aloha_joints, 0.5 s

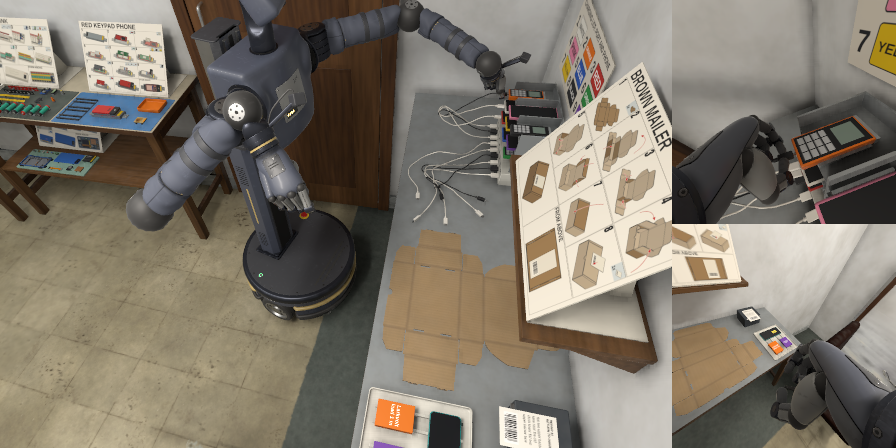R joints 80 86 -36 124 -101 104 -98, 416 -400 1182, 24 24 -94, 71 -70 0, 13, tips 17 28 106, 17 67 108, 6 43 74, -10 40 66, -22 39 60. L joints 98 45 -111 69 -121 89 -39, 655 481 956, 36 12 -92, 29 -96 -1, 0, tips 16 -36 106, 19 -57 107, 7 -45 63, -10 -43 56, -22 -42 51. Torso joints 662. Base. Camera 768 -863 1804, -34 54 -77, 88 46 -6
[1.709, 0.792, -1.934, 1.201, -2.108, 1.552, -0.688, 0.00, 0.016, -0.036, 0.106, 0.019, -0.057, 0.107, 0.007, -0.045, 0.063, -0.010, -0.043, 0.056, -0.022, -0.042, 0.051, 1.401, 1.494, -0.632, 2.173, -1.761, 1.810, -1.711, 0.13, 0.017, 0.028, 0.106, 0.017, 0.067, 0.108, 0.006, 0.043, 0.074, -0.010, 0.040, 0.066, -0.022, 0.039, 0.060, 0.662, 0.000, 0.000, 0.000]

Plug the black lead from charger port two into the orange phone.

[1.702, 0.776, -1.931, 1.169, -2.106, 1.539, -0.701, 0.00, 0.022, -0.055, 0.096, 0.022, -0.039, 0.094, 0.007, -0.045, 0.063, -0.010, -0.043, 0.055, -0.021, -0.041, 0.051, 1.401, 1.487, -0.634, 2.170, -1.766, 1.814, -1.710, 0.14, 0.017, 0.027, 0.106, 0.017, 0.068, 0.107, 0.006, 0.043, 0.074, -0.010, 0.040, 0.066, -0.021, 0.039, 0.060, 0.662, 0.000, 0.000, 0.000]
